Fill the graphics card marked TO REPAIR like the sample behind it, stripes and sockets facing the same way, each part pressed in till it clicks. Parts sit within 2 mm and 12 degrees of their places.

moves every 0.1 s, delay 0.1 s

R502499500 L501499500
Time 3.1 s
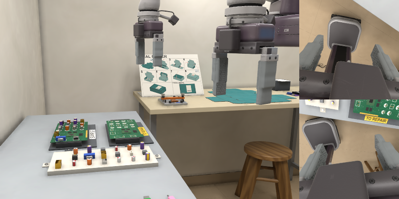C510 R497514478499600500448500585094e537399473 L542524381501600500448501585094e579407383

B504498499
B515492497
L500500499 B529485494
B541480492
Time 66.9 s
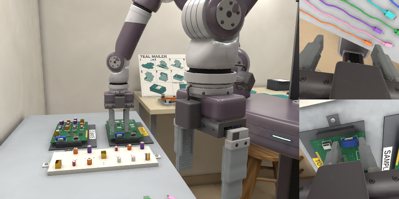C510 R473570481499600500402499479036e511454474 L520548347501600500452501588094e568446368

hold
R501499500500500500464
hold
hold
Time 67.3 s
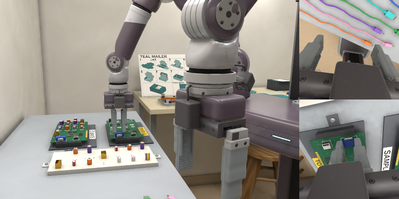C510 R473570481500600500402499479000e511455474 L520548347501600500452501588094e568446368

hold
R501500500
R501503500
R501506500500499500500
R501508500
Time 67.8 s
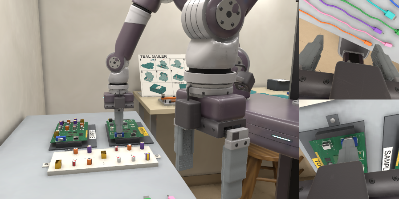C510 R473572481500600500402500479000e510455475 L520548347501600500452501588094e568446368

R501510500
R501512500
R501513500
R501507500
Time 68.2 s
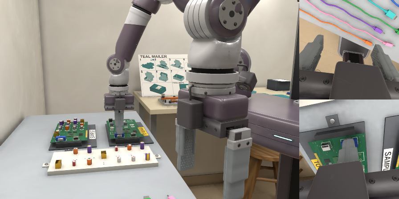C510 R473572481499600500402499478000e509456475 L521548347500600500452500588094e568446368

R501501500
R501496500
R501491500
R501491500
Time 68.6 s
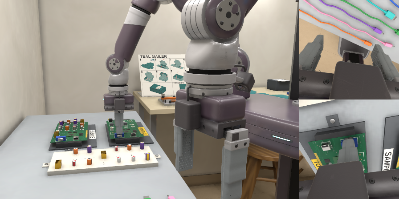C510 R473571481500600500402500478000e511455474 L520549347501600500452501588094e568446368

hold
hold
hold
R501496487500500500518
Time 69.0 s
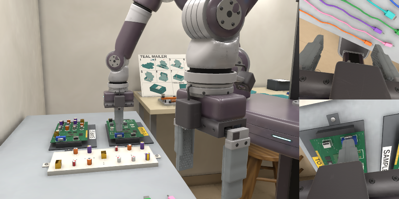C510 R473570481500600500402500478000e511454474 L520548347501600500452501588094e568446368

R502493472
R503495453
R503499442500501500500
R502504453
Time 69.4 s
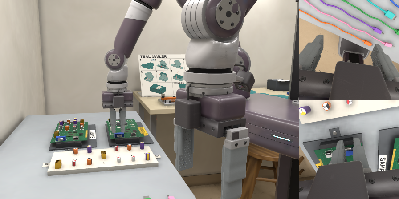C510 R473568466500600500402500478018e512453464 L520548347501600500452501588094e568446368

R502508471
R501506487
R501502497
hold
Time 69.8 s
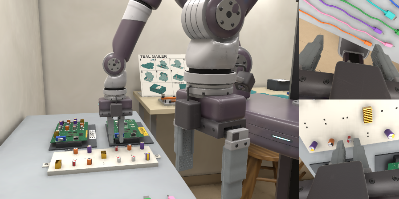C510 R473571455500600500402500479018e511455460 L520548347501600500452501588094e568445368

hold
R501507500
R501514500
R501513500
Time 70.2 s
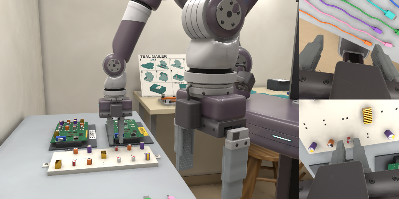C510 R473573455500600500402500479018e509457460 L520548347501600500452501588094e568446368

R501508500500500501500
R501503500
hold
hold
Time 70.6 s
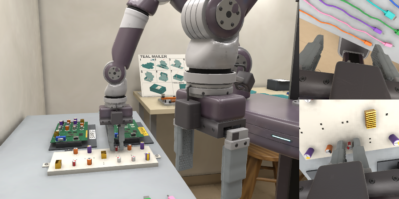C510 R473577455499600500402499479018e507458459 L520548347501600500452501588094e568445368

hold
R500499500500500500482
hold
hold
hold
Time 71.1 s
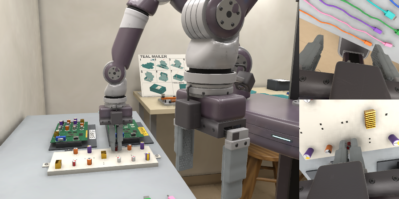C510 R473577455499600500402499479009e507458459 L520548347501600500452501588094e568446368

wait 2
R501490500
R501481502500501500500
R501477511500507500500
R500478522500515500500
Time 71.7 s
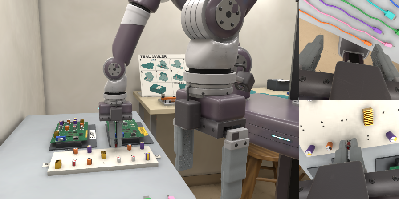C510 R473571456499600500402499481009e511454461 L520548347501600500452501588094e568445368

R498484536500524500500
R496491547500531500500
R495496553501536500500
R495499557501538499500
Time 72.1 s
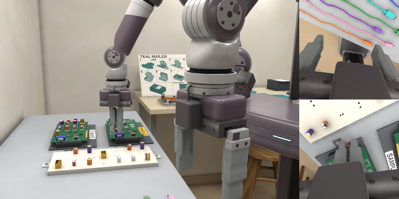C510 R472566472499600499402499520009e513452471 L520548347501600500452501588094e568446368

R495500558501539499500
R495499558501539500500
R495499558501539500500
R496500557501538500500
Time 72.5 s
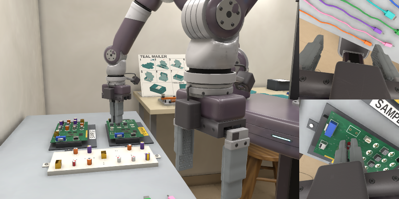C510 R469565497499600499429500570009e512455485 L520548347501600500452501588094e568446368

R496502552502534500500
R497504544502529500500
R498508532501522500500
R499512521501515500500
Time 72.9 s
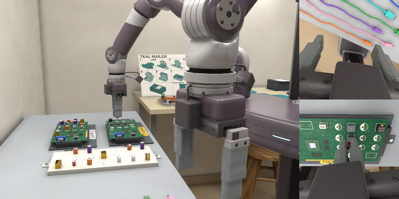C510 R467567518499600500469500595009e510461495 L520548347501600500452501588094e568446368

R500509510501508501500
hold
R502499500500500500500
hold
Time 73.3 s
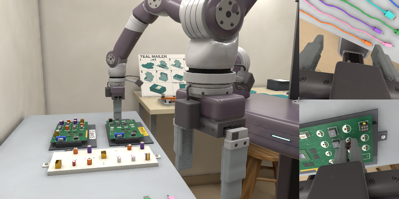C510 R467570522499600500479499598009e509463497 L520548347501600500452501588094e568446368

R501499500
hold
R501503499
R501507499
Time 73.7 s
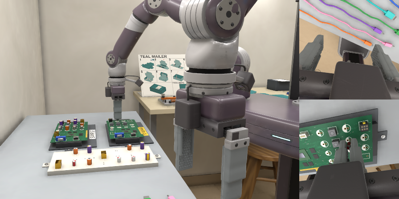C510 R467570522499600500479500598009e509463497 L520548347501600500452501588094e568446368

R501508500
R501506500
R501503500
hold
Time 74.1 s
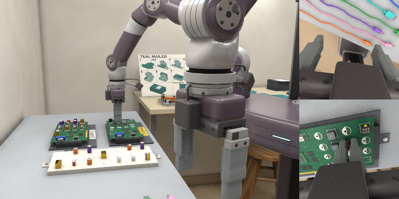C510 R467574522499600500479500598009e508465498 L520548347501600500452501588094e568446368

hold
R501505499
R501509499
R501505500
R501500500
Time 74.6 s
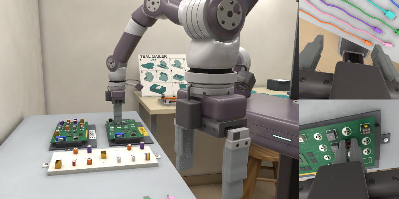C510 R467574522499600501479499598009e507465498 L521548347501600500452500588094e568446368

R501498500
hold
hold
R501498500500500500510
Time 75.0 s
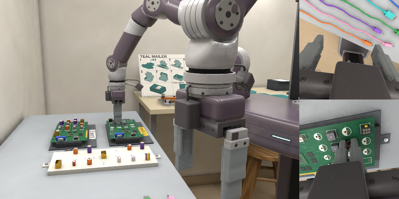C510 R467574522499600500479500598009e508465498 L520548347501600500452501588094e568446368

R501498500500500500509
hold
hold
R501497499
R501490499
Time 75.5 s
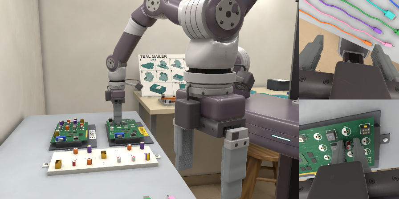C510 R467574522499600500479500598018e508465498 L520548347501600500452501588094e568446368

R501483497
R499484487
R496490473
R493495457
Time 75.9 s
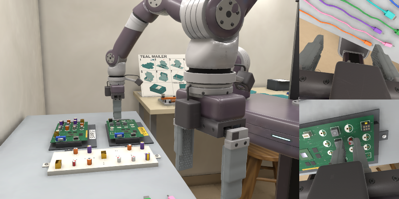C510 R466568518499600500479500598018e509461493 L520548347501600500452501588094e568446368

R490497445
R489498437
R489499433
R488499432
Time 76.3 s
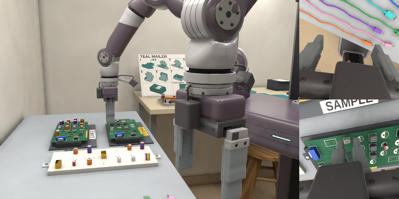C510 R461568494499600501479499598018e506458479 L520548347501600500452501588094e568446368

R488499431
R488499431
R488499431
R488499431
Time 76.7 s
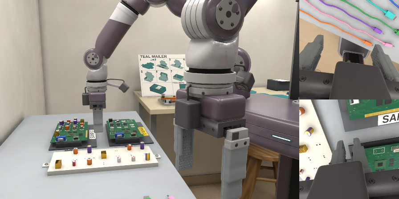C510 R455567464499600501479499598018e503460463 L520548347501600500452501588094e568445368

R488500433
R488501439
R491503448
R494506462
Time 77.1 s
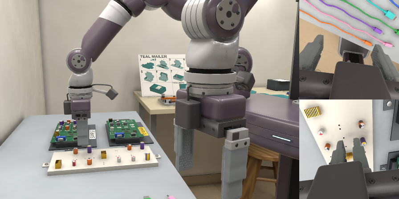C510 R450568437500600500479500598018e500465449 L520548347501600500452501588094e568445368

R496509475
R498506488
hold
R500499500
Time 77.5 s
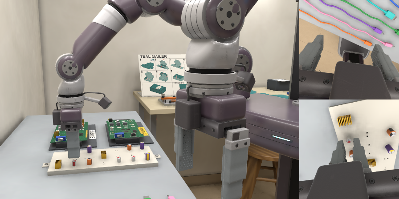C510 R448571427500600500479500598018e499468445 L520548347501600500452501588094e569445368

hold
R500501500
R501507500
R501513500
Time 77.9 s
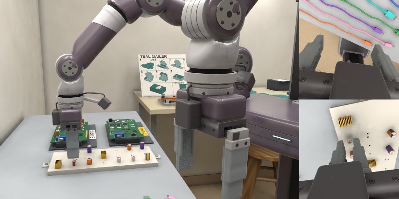C510 R448572427499600499479500598018e498469445 L520548347501600500452501588094e568445368

R501512500
R501508500
R501504501
hold
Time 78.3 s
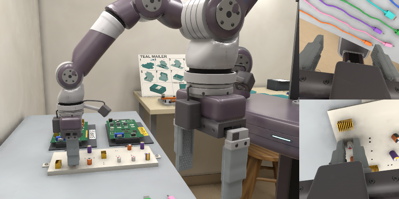C510 R448577427500600499479501598018e497472444 L520548347501600500452501588094e568445368

R501499500
hold
R501499500500500500482
hold
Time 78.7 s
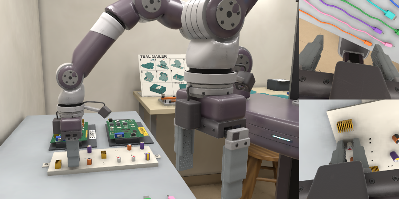C510 R448577427499600499479501598009e497472444 L520548347501600500452501588094e568445368

hold
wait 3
R501490500
R501480502500501501500
R504476513500507500500
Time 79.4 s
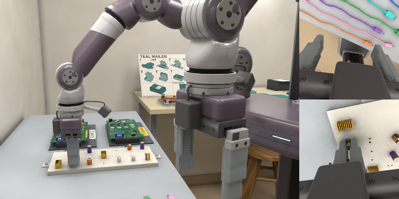C510 R448574427499600499479501598009e499469445 L520548347501600500452501588094e568445368

R506478527500515500500
R509484543500524500500
R511491556500531499500
R513496564501536499500
